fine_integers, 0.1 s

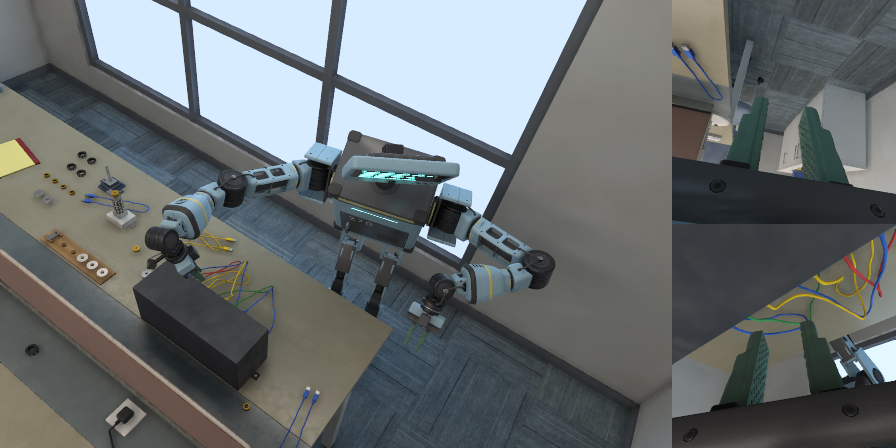R 570 -457 259, -25 35 -90, -68 -73 -9, 28. L 509 245 196, 63 -14 -77, 21 98 0, 27. Base. Camera 1402 107 1568, -68 -13 -72, -31 94 12
56965,-45722,25880,-26631,10129,5366,2764,50949,24511,19626,2548,24354,-981,2675,0,0,0

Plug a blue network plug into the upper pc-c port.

56899,-45668,25954,-26637,10137,5337,2764,50893,24568,19639,2546,24349,-985,2675,1117,3404,855
